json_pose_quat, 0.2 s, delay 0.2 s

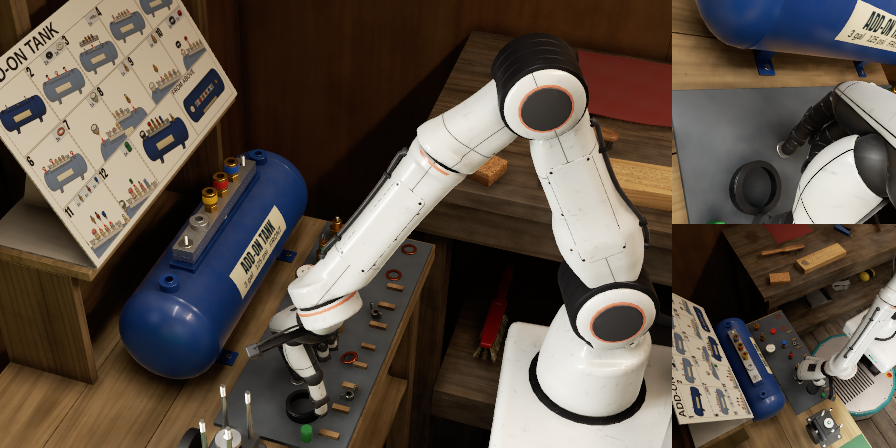R 484 25 39, -19 7 -98, 60 -78 -17, 51, tips 21 17 177, 21 116 178, 9 62 105, -14 57 93, -30 56 84. Base. Camera 187 1088 1263, 18 -76 -63, -97 -24 1
{"arm": {"position": [0.484, 0.025, 0.039], "rotation": [0.063, -0.940, -0.325, 0.080], "gripper": 0.051, "thumb": [0.021, 0.017, 0.177], "index": [0.021, 0.116, 0.178], "middle": [0.009, 0.062, 0.105], "ring": [-0.014, 0.057, 0.093], "little": [-0.030, 0.056, 0.084]}, "base": [0.000, 0.000, 0.000]}

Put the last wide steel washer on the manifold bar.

{"arm": {"position": [0.483, 0.025, 0.056], "rotation": [0.065, -0.940, -0.326, 0.079], "gripper": 0.052, "thumb": [0.022, 0.017, 0.177], "index": [0.022, 0.118, 0.178], "middle": [0.008, 0.062, 0.105], "ring": [-0.014, 0.057, 0.094]}}
